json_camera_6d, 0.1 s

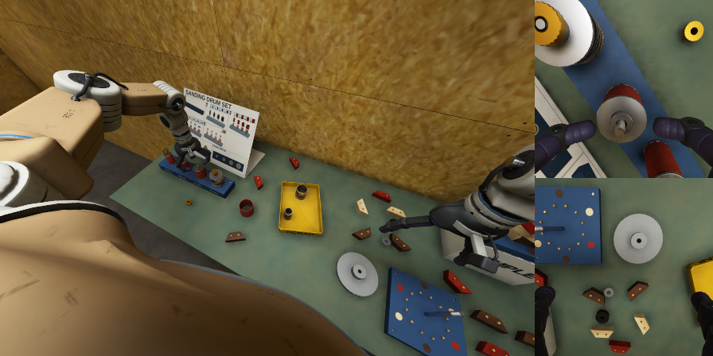R 338 145 392, 0 62 78, -88 -37 29, 126, tips 0 -74 146, 0 74 147. L -297 -46 761, 4 65 76, -84 43 -33, 48, tips 0 33 130, 0 -32 131. Base. Head 28 51. Camera 660, 0 -62 -78
{"right": {"position": [0.338, 0.145, 0.392], "rotation": [-0.469, 0.692, -0.549, -0.883, -0.367, 0.291], "gripper": 0.126, "thumb": [0.000, -0.074, 0.146], "index": [0.000, 0.074, 0.147]}, "left": {"position": [-0.297, -0.046, 0.761], "rotation": [0.539, 0.622, -0.568, -0.841, 0.432, -0.325], "gripper": 0.048, "thumb": [0.000, 0.033, 0.130], "index": [0.000, -0.032, 0.131]}, "base": [0.000, 0.000, 0.000], "head": [0.488, 0.898]}

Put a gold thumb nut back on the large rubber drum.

{"right": {"position": [0.338, 0.145, 0.392], "rotation": [-0.469, 0.692, -0.549, -0.883, -0.368, 0.291], "gripper": 0.126, "thumb": [0.000, -0.074, 0.146], "index": [0.000, 0.074, 0.147]}, "left": {"position": [-0.296, -0.047, 0.759], "rotation": [0.539, 0.622, -0.569, -0.841, 0.432, -0.325], "gripper": 0.041, "thumb": [0.000, 0.028, 0.130], "index": [0.000, -0.027, 0.131]}, "base": [0.000, 0.000, 0.000], "head": [0.487, 0.898]}
